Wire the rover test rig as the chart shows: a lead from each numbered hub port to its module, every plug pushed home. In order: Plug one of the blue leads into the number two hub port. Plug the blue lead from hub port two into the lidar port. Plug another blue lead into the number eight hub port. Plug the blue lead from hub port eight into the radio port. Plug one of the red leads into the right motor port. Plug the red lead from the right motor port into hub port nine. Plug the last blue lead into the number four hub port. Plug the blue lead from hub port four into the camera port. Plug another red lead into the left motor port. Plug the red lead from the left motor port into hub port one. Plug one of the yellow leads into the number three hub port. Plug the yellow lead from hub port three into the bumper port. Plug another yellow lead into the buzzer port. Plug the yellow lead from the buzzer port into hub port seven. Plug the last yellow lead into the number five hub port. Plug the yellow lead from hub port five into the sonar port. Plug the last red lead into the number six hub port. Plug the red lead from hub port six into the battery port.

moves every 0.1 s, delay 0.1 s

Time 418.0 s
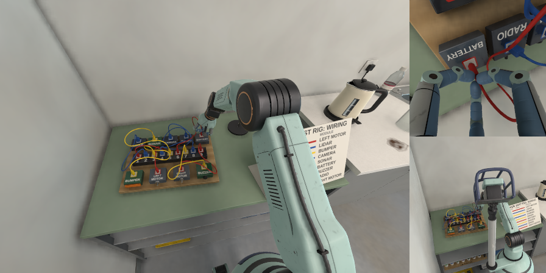C547 R495653403470592525428461558005t500486637i508502632m491502632e533549317

R499512499497500496500t500503498
R500512499497500497500
R500509500
Rt500502498m504499498
R500506500499500499500i496498498
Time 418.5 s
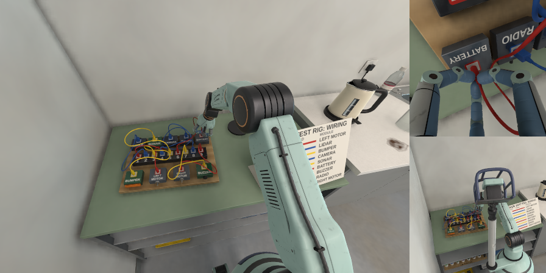C547 R495656403474594521427467559005t500487636i509503632m492502632e531552318

R500505500
hold
Rt500497497i505505501m495506501
R500502500t500490498i511510501m488510501
R499499500t500489498i513511501m486511501
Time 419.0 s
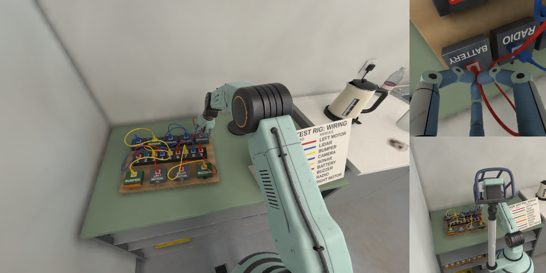C547 R495656403475595520426468559008t500486633i510504631m490504631e531552319

R499497500t500494500i509507501m491507501
R500497500i502501500m498501500
R501497500
R501495500t500501500i498498500m502498500
R501490499
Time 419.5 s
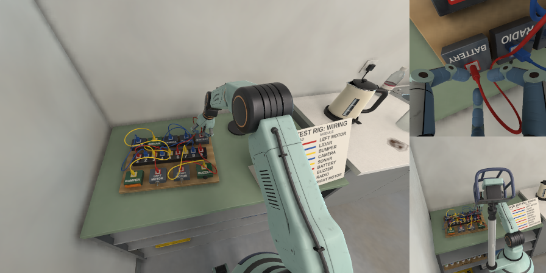C547 R495655403475595520426468559030t500478633i520512632m480512632e531552318

R502483498
R506473495
R509469493
R506479495
R502494498
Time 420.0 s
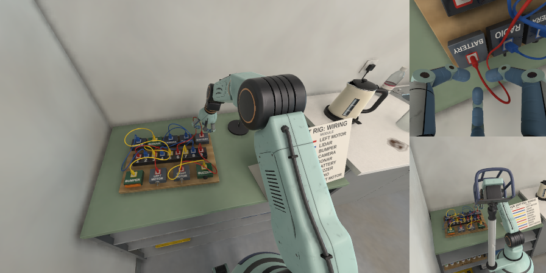C547 R498644401475595521426468559028t500478633i519511632m481511632e533544314

hold
hold
R522483499
R542467494500501500500
R544465477498503501500
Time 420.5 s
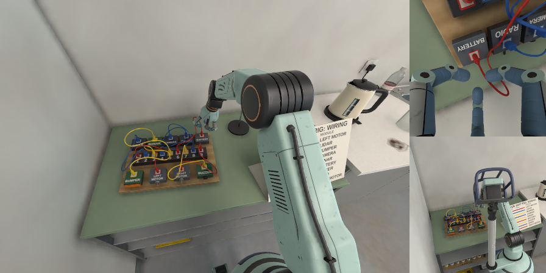C547 R502640400475595520426468559028t500478633i519511632m481511632e536541312

R535473459496505501500
R530477452495506501500
R528479449495506501500
R528482446495507501500
R524487445495506501500
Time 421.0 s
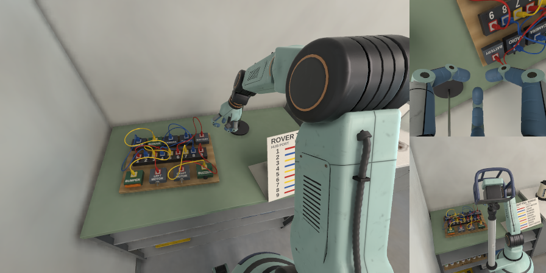C547 R523623377475595518434470568028t500478633i519511632m481511632e547519288

R520491441494506501500
R518495440494506501500
R516499440495506501500
R516502440495506500500
R517505439494507500500
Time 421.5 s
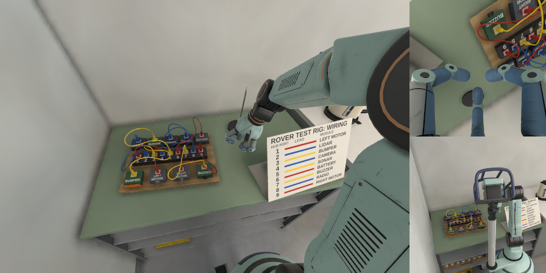C547 R533620348474596514442473577028t500478633i519511632m481511632e550510268

R518508440494507500500
R523513445495508499500
R530518451495509498500
R539525465495510497500
R546531478496510496500
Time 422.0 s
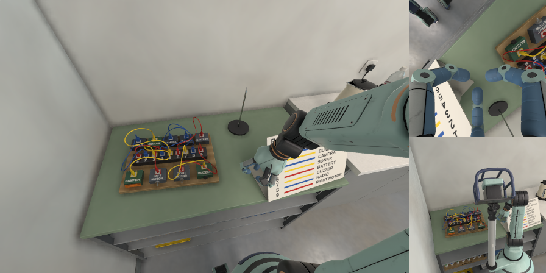C547 R546625317476597510455480587028t500478633i519511632m481511632e550506248

R550534489497510495500
R551534493498510494500
R552535494498510493500
R552536494499510492500
R551535494500510491500
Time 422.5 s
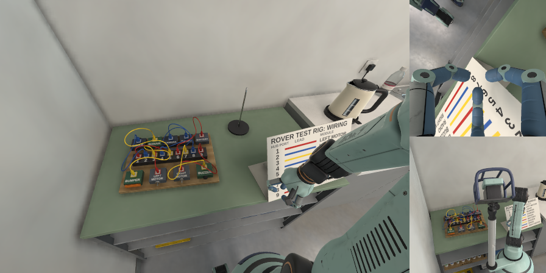C547 R576645310487599509472487595027t500478633i519511632m481511632e560510267

R548537496500510491500
R527544509500506494500
R507548521500503497500
R499533517
hold
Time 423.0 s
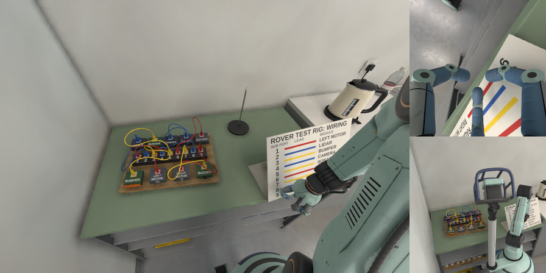C547 R591667313497599510483490598027t500478633i519511632m481511632e575522288

hold
hold
hold
hold
R499501501
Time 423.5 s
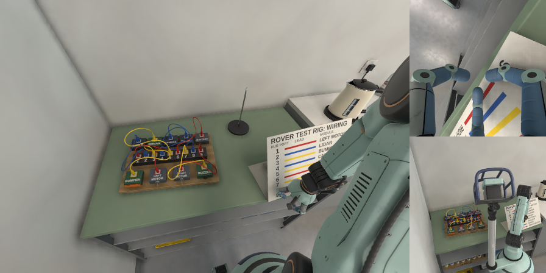C547 R592668314498599510483490598027t500478633i519511632m481511632e575522289

R499501501
R500500501
hold
hold
hold
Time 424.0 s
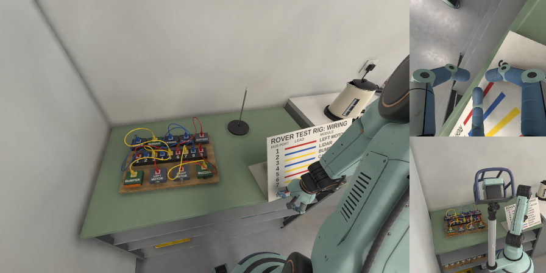C547 R591668314498599510482490598027t500478633i519511632m481511632e575523289

R499500505
R498500509
R498500510
R498500510
R498500511
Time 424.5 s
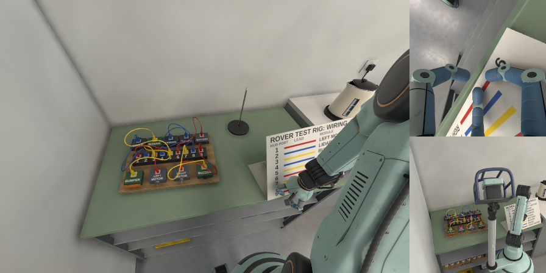C547 R591668318498599510482490598027t500478633i519510632m481511632e574523290

R499500511
R499500511
R498500510
R498500510
R498500510
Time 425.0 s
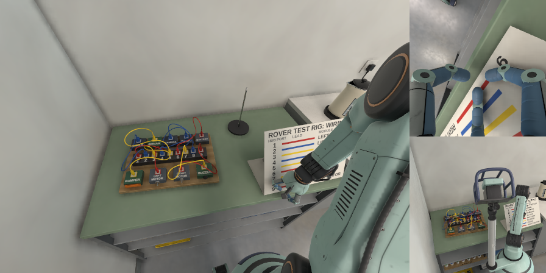C547 R589668324498599510482490598027t500478633i519510632m481511632e573524293

R499500506
Ri500501500
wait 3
Ri499501501
hold
R500500499
hold
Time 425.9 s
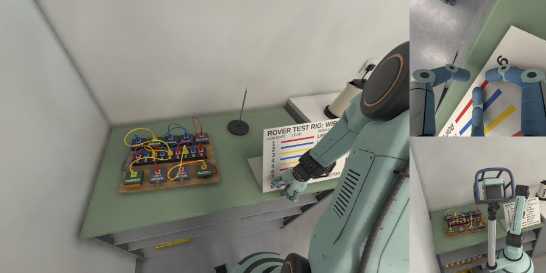C547 R589668326498599510482489598027t500478633i519511633m481511632e572525293

hold
Ri500500499
R500499499t500494500i506502499m495503500
R502495490t500491500i508504499m492504500
R504489479i508504500m493504500
R506477472
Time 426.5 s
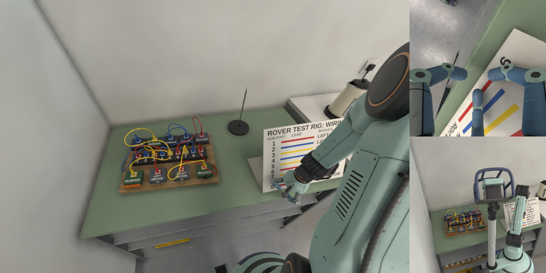C547 R590666322498599510482489598039t500472633i523514632m476513632e572524291

R506466470
R505458478
R504453488
R503451493
R503452494
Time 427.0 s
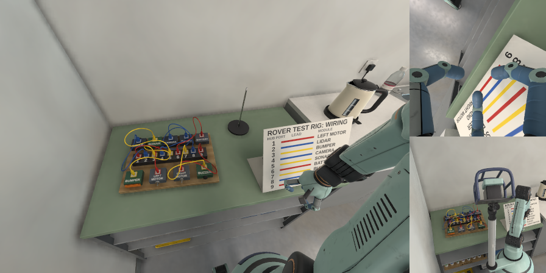C547 R592645312498599511482488598045t500469633i526515633m474515633e564511270

R504451494
R504451494499500499500
R503452494
R503452495499500500500
R504452495
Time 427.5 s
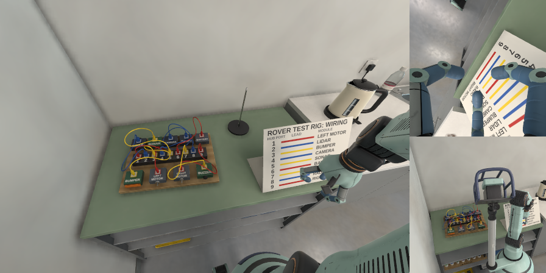C547 R594616308498599511482489598045t500469633i526515633m474515633e547506246

R503460496
R502479498
hold
hold
hold
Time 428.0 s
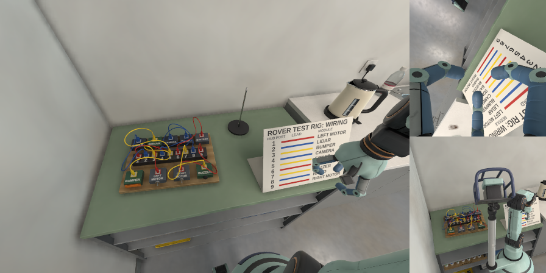C547 R595605307498599511482489598045t500469633i526515633m474515633e543506241

hold
hold
hold
hold
hold
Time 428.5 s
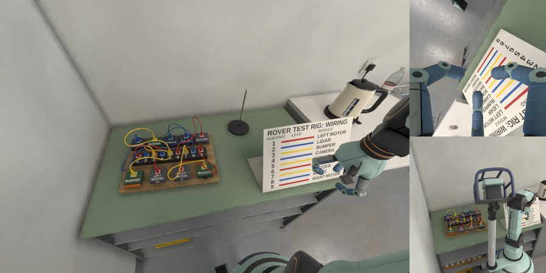C547 R595605307498599510482489598045t500469633i526515633m474515633e543506241

hold
hold
hold
hold
hold
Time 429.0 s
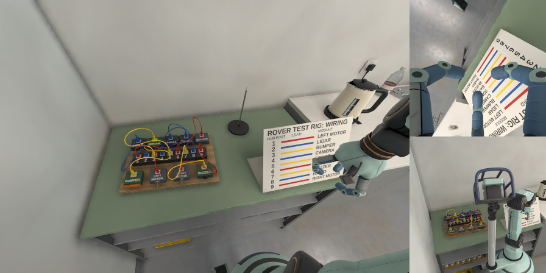C547 R595605307498599510482489598045t500469633i526515633m474515633e544506242

done
